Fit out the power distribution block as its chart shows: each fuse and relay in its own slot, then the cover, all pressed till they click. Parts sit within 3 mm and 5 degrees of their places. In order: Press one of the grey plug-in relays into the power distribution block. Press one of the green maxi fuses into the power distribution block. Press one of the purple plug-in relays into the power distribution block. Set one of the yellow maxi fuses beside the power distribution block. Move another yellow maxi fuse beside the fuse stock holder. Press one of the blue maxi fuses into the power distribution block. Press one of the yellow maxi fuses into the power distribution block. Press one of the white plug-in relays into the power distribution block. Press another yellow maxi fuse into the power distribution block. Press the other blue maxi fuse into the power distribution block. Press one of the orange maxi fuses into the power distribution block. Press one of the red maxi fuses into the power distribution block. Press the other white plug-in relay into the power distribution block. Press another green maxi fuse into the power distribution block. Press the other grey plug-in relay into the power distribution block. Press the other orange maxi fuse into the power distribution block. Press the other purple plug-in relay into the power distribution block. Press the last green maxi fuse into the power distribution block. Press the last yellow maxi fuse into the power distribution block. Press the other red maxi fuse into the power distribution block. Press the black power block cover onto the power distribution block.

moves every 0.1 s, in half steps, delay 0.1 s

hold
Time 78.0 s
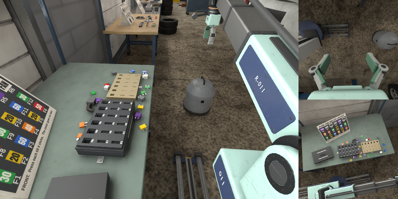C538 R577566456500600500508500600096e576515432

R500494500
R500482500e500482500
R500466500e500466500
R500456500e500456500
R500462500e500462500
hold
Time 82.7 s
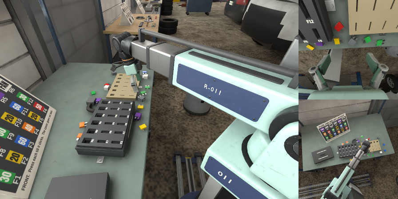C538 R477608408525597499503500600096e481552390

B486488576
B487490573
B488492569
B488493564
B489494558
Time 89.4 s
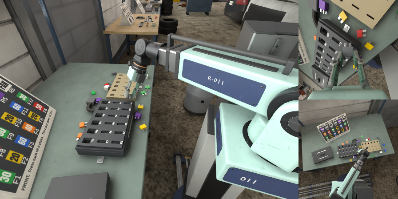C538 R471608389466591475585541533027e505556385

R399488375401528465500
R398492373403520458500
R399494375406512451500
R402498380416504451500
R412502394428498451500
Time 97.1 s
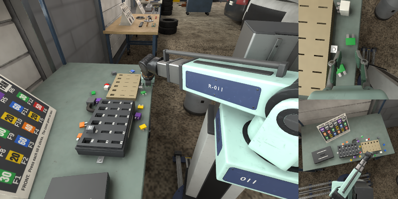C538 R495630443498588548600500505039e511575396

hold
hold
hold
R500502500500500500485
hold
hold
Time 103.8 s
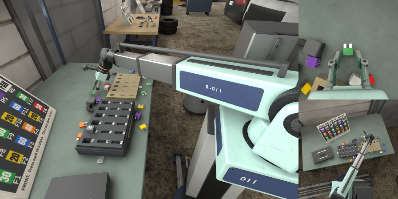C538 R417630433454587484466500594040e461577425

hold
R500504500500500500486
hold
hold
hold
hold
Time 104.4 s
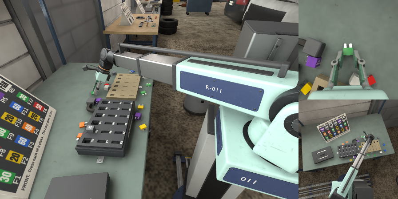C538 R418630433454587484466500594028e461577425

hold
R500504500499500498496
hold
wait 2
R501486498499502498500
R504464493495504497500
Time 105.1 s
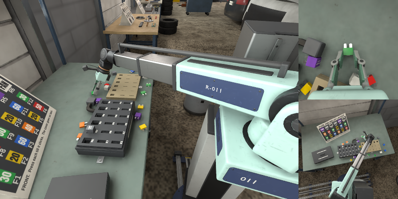C538 R418630433454587484467500594028e461576425

R515432471484514494500
R528414444470526490500
R544416413453542482500
R555430391441552475500
R563446377433558469500
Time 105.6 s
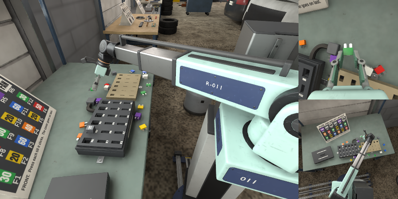C538 R424616421457587474487523596028e466564419

R567460369430558463500
R568468365431558459500
R568476365431558453500
R568480365434556448500
R570484364434554443500
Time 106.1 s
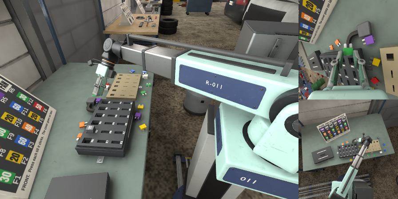C538 R437609395466579450536561571028e475562406

R570486362437550439500
R570488362441548436500
R570490362441546431500
R570494362445544428500
R570494362448540423500
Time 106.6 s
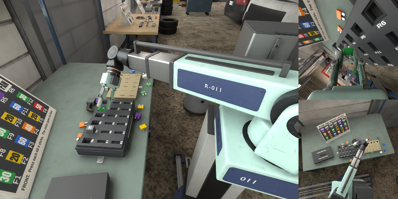C538 R451607367478567429581554525028e483566391

R570498362451536422500
R566502370456530423500
R559506382462524430500
R543512409472518445500
R530516438481512462500
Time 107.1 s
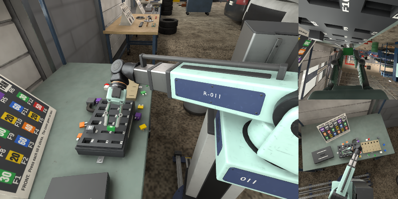C538 R464607342491552415599510496028e489573375

R518514466490506478500
hold
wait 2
R500502500
hold
hold
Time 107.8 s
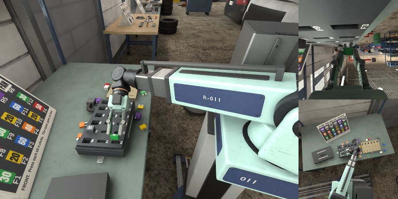C538 R466609337494548413600500493028e489576373

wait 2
R500504500500500500490
R500510500
R500518500
R500524500
R501526502
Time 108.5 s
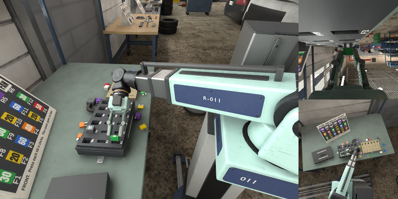C538 R466611337494548413600500493028e489578373

R500528500
R500528500502500499500
R500530500504500499500
R499528498506500498500
R499526498
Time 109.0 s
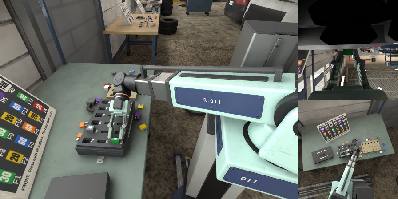C538 R466615337494548412600500493028e489581373

R499522498
R499522498508500498500
hold
hold
hold
R499510498506500498500
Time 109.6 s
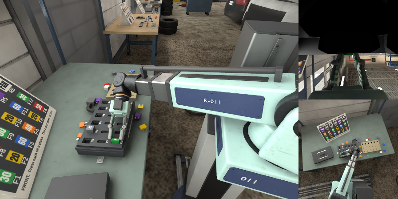C538 R466616338493548412600501493028e489582373

R500500500502500499512
R500498500
hold
hold
R501496502
R503484510508496506500
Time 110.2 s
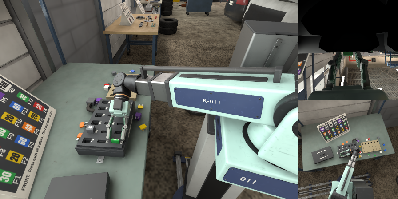C538 R466615338493548413600500493040e489581373

R508472523518490514500
R519466547536476532500
R530470571554462545500
R537476589567444556500
R542482600576432558509
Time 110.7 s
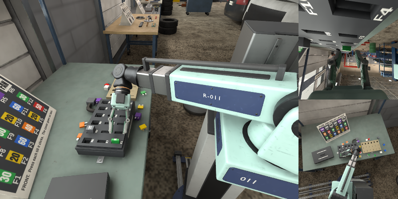C538 R469610346495565424598518509040e493567374

R543490604580420555500
R544496606580412548500
R543504604579404538500
R543514602578402528500
R538532593571406518500
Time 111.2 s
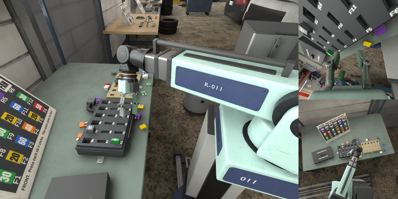C538 R478609366498594466564527572049e500554369

R533550580560418508500
R523558554542442503500
R513556532525466501500
R506540513513484501500
hold
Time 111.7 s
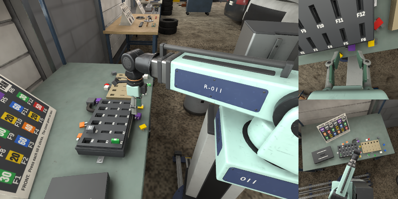C538 R483618379500600498524502597049e503560365

hold
hold
hold
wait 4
R501524502500504500500
R499546502500506500500
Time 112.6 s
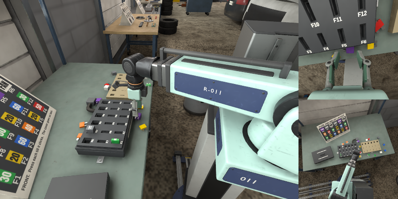C538 R483620379500600500523500597049e503561364

R499552502
R498540501
R500524500500502500500
R500514500
R500508500
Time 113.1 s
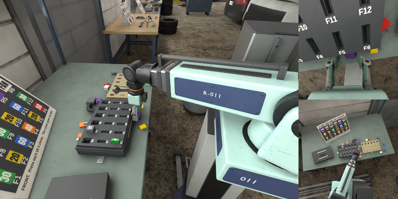C538 R483628380500600500526500597049e503567365

hold
hold
R500500500500500500480
hold
hold
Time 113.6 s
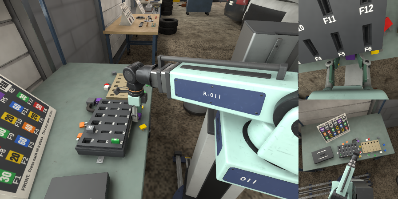C538 R483629380500600500526500597042e503567365

hold
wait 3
R500500500500500500490
hold
hold
hold
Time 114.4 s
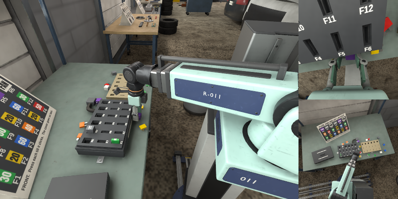C538 R483629380500600500526500597037e503567365

hold
R500478500
R500452500
R500412500
R498384499500502500500
R487374491500508500500
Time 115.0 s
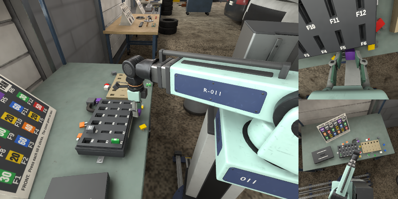C538 R483617380500600500526500597037e503558365

R472384481500520500500
R439412459500542500500
R404442439500566500500
R377470422499584498500
R362488414500594500500
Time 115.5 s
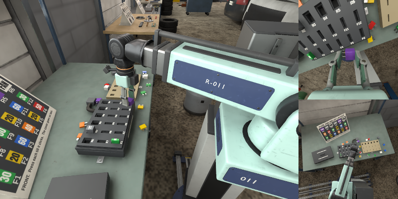C538 R470600371500600501555499584037e491545358

R356498409498598501500
R356504407499600502500
R353510406499602502500
R353514406498602501500
R353518406498600501500
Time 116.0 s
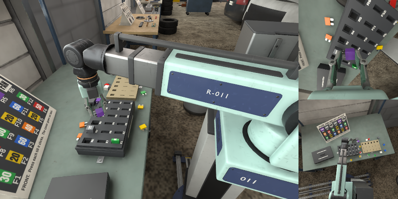C538 R441601353500600501596499529037e465545345

R356524407498598501500
R364538413501594502500
R379554422501586502500
R409578440501564502500
R439596461498542501500
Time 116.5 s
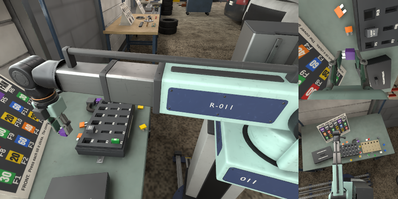C538 R415609336501600501595500468037e439552331

R469600479498522501500
R487592491
R497570497501504502500
R500550500
R500532500
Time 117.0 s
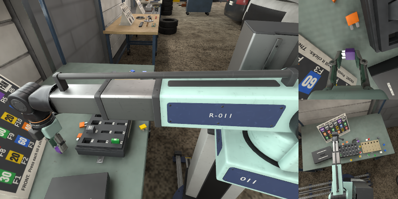C538 R411626333500600500591500459037e436566330

R500518500
hold
R500504500
hold
hold
hold
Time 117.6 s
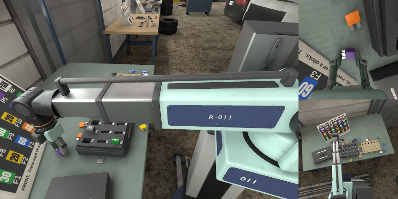C538 R411629333500600500591500459037e436569329

R500500500500500500512
hold
hold
hold
R500492500
R500474500500498500500
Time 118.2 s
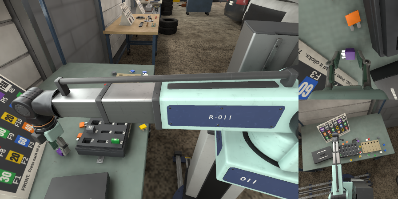C538 R411629333500600500591500459049e436568329

R502454499504484505500
R504436499510460512500
R507436496518432520500
R511448495527410524500
R511464495534394526490
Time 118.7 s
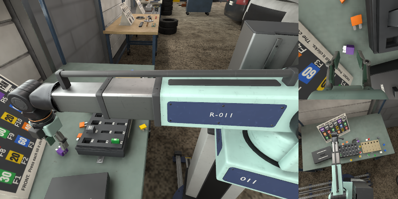C538 R412619333492600505598509482049e442560326

R513478494540388524500
R511488495546386523500
R513496494551386521500
R511502495555392518500
R511508495554402514500
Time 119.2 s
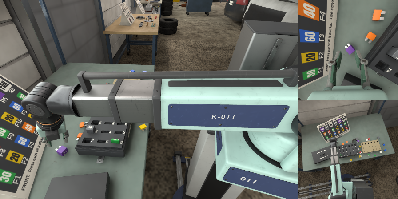C538 R414615332467593518579517559039e460561319

R507516496547422512500
R505526496533444507500
R504524499520466505500
hold
R502508499504494501500
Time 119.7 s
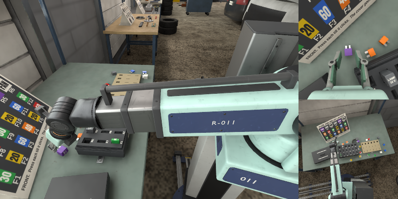C538 R415619331451584522543501590039e468567317

hold
hold
R500500500
hold
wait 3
R498516501500496500500
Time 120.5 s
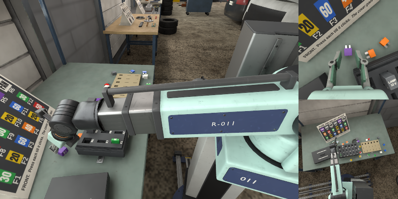C538 R416619331451584523542500591039e468568316

R498530501500492500500
R498544501
R498546501
R500540500
R500532500
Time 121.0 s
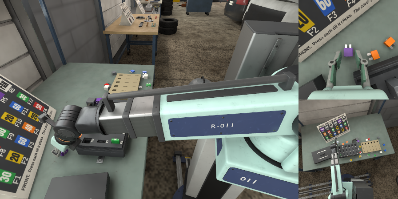C538 R415627332450584521539500592039e468574317

R500522500
R500514500
hold
hold
R500500500500500500480
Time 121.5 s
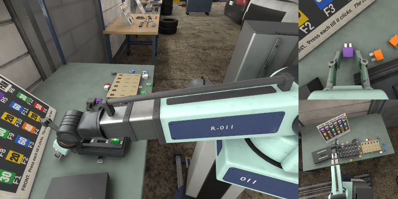C538 R415630332450584521539500592039e468576317

hold
hold
hold
hold
hold
R502478501498502499500
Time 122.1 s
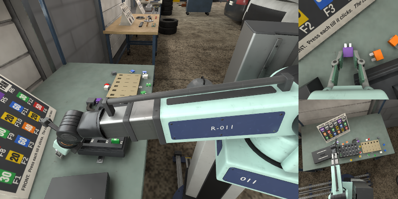C538 R415630332450584521539500592027e468576317

R504452501491508496500
R516424504472528487500
R527406507447550475500
R538410510426570465500
R545422512409580457500
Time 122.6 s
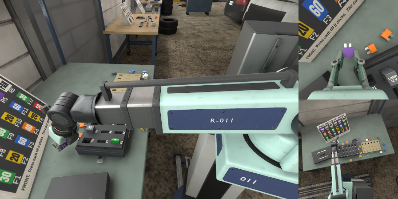C538 R419616333463592510559515579027e464561323

R550440515399584449500
R554452516393582445500
R559460519388574442500
R561468518386566442500
R561478518389552446500
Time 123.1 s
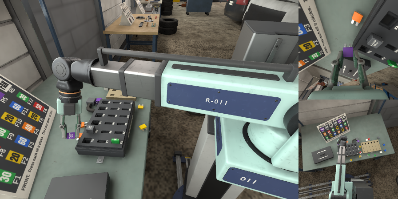C538 R430607336489588453596521518027e460556353

R555490518398540454500
R542508515422526466500
R528524511449514479500
R516524506472506489500
R507516502
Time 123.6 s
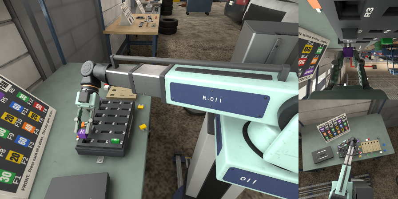C538 R438608338494556417600501493027e463572373

hold
hold
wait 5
R500506500
R500510500
R500516500
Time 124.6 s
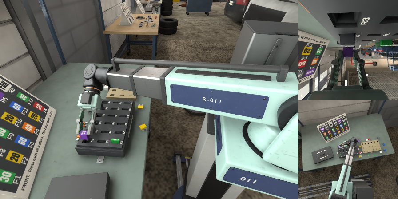C538 R438609338494554416600500493027e463574374

R500520500
R500524500
R500526500
R500530500502500499500
R500534500506500498500
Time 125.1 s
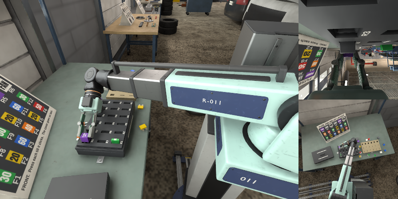C538 R438613338494554416600500493027e463578374

R499534498
R499534498508500498500
hold
hold
hold
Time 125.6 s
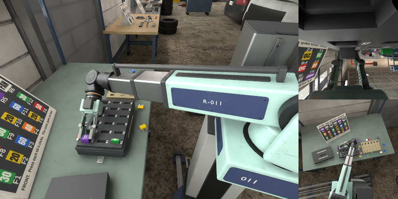C538 R438615338493554416600501492027e463579374

R500512500504498499500
R500500500501498498512
R500498500
hold
hold
R500494500
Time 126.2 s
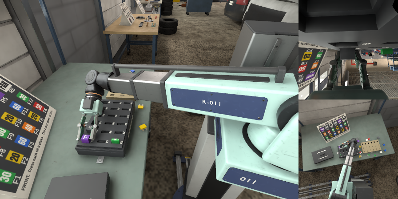C538 R438615338494554416600500493039e463579374

R500478500
R502460501501498504500
R512454505505488519500
R524462512513472538500
R539478520520452563500
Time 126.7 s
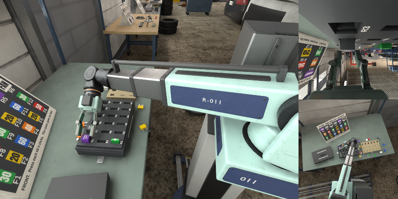C538 R439609339494556417600505497039e464572374

R553490527525432582500
R563498532530418593500
R568502535531408597500
R568502535531402597500
R568504535530396593500
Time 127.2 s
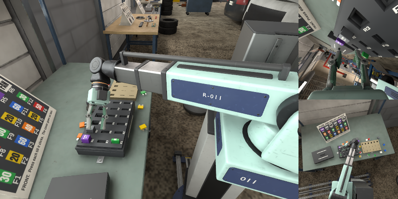C538 R451607345497568427570554547039e474565373

R568504535529392590500
R568504535528386586500
R570506535524382580500
R570506535523380577500
R570506535522376571500
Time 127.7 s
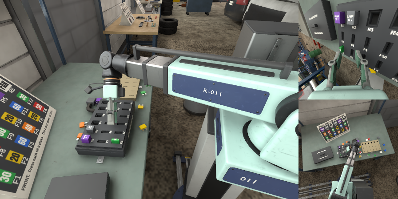C538 R464608352502581441479558579039e485560371

R567506533521374567500
R567508533519370561500
R568510535516368556500
R570512535514366550500
R568516535510366545500
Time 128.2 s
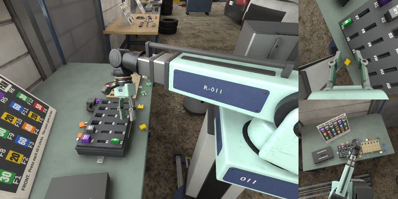C538 R478610359509590458407523529039e494557368

R562526530508374537500
R555536526506390529500
R538546518505422519500
R522550511503454512500
R510538506
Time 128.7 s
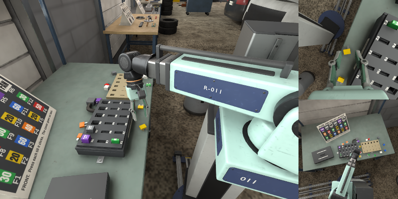C538 R489616364515595472410501456039e501561365

hold
hold
hold
hold
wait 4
R500518500
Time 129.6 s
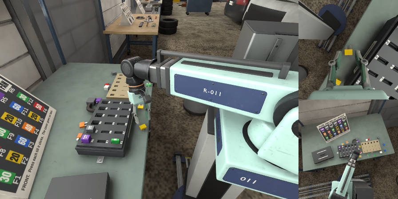C538 R490620365515595473413500452039e502563365

R499534498
R499546498
R498548501
R498542501
R500532500
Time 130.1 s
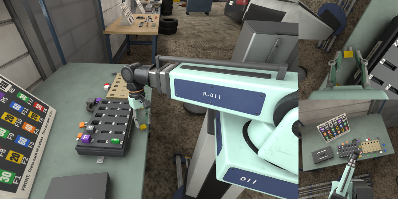C538 R490628365515595473413500452039e501569365

R500522500
hold
R500506500
hold
R500502500500500500486
hold
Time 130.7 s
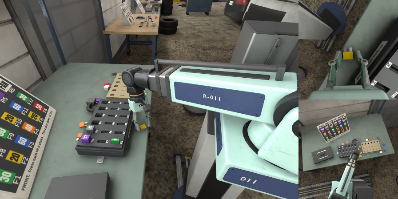C538 R490631365515595473413500452039e501571365

hold
hold
R500504500
hold
R500504500500500500496
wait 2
R498482501
R494456500
R478414496500506500500
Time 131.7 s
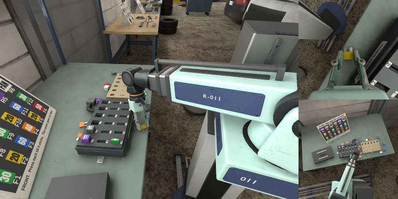C538 R490629365515595473413500452028e501569365

R454386492502512499500
R415384486504522501500
R379400482504532501500
R349428478504540501500
R329452475502546501500
